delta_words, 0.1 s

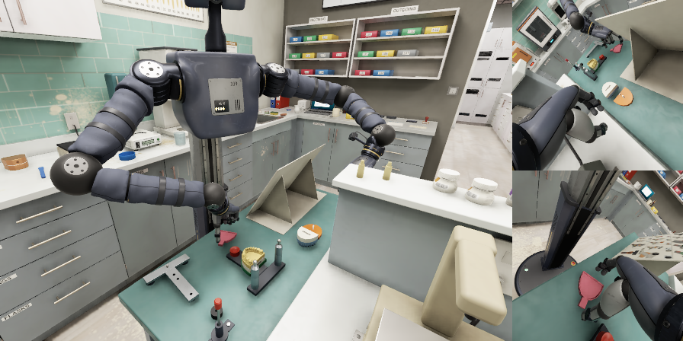R -112 522 689, 0 100 0, 22 0 98, 84, tips 15 -3 124, 24 97 126, 6 96 125, -10 40 66, -21 39 60. L 325 395 737, 0 100 0, 87 0 50, 23, tips 15 -28 124, 24 -66 126, 6 -66 125, -10 -40 66, -21 -39 59. Base. Camera 566, 0 39 92, 100 -1 0

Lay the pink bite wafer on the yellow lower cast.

R left 1 down 12 cw 2 close 1t500500500i500499500m500500500r500501499l500500500 L right 0 close 1t500500500m500500500r500500500l500500499
